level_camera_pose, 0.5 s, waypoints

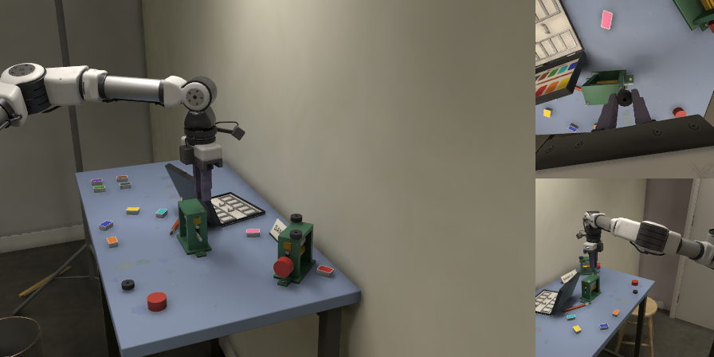R -144 457 1127, -1 100 0, 53 0 -85, 24. Base. Camera 603, 0 35 94, 100 0 0
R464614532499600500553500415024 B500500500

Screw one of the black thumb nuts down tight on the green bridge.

R465614533500600500598500482001
